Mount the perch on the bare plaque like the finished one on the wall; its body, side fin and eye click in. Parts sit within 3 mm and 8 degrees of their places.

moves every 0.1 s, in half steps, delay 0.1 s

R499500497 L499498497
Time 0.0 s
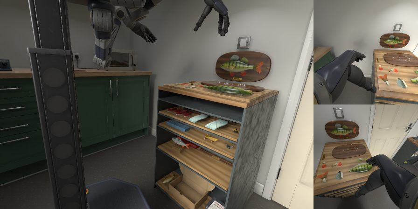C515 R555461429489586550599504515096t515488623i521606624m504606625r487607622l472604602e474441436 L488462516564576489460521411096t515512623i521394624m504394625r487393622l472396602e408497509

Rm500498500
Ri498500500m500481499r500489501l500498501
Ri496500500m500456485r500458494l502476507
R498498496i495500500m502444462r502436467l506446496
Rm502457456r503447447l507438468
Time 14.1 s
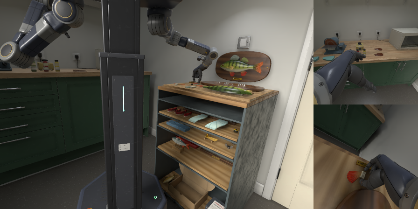C515 R580530552500600501450499586018t515523625i515569625m506544574r490540566l479539560e527455535 L351462504523576560580521444096t515512623i521394624m504394625r487393622l472396602e343497424

R499500497t501506500i500497500
Rt501507500i500496500
hold
Rt500506499i500496500
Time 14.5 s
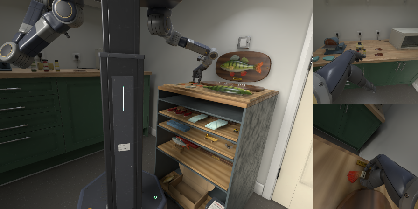C515 R580530551500600501450500586014t515526625i515568625m506544574r490540566l479539560e527455535 L351462503523576560580521444096t515512623i521394624m504394625r487393622l472396602e343497424

Rt500506499i500496500
Rt500501500i499500500
Rt501506498i501495498m500500499r500500499l500500499
Rt501511497i501490497m500500497r500500497l500500497
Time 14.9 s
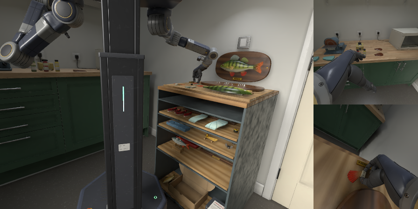C515 R580530551500600501450500586010t515529625i515566626m506544574r490540566l479539560e527455535 L351462503523576560580521444096t515512623i521394624m504394625r487393622l472396602e343497424

Rt501515496i502486496l501500497
Rt501514496m500500497r500500497
Rm500500497r500500497l501501498
Rm500500497l501500498
Rm500500497r500500497l500500498
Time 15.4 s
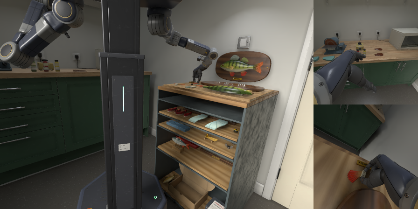C515 R580530551500600501450499586008t515531624i515564625m506544570r490540562l479539556e527455535 L351462503523576560580521444096t515512623i521394624m504394625r487393622l472396602e343497424

R501496498m500500497r500500497l500500498
R501480498
R503462495500504500500m500500497r500501497l500501498e501474503
R516452487500522500500 Le500500500
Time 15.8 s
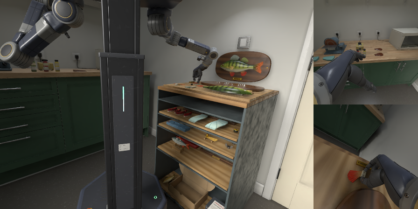C515 R580529551500600501450499586008t515531624i515565625m506544566r490540559l479540554e527454535 L351462504523576560580521444096t515512623i521394624m504394625r487393622l472396602e343497424

R531450475500542500500
R544464467500556500500m500501498r499501499l500501499
R550486461500564500500
R553496461500570500500
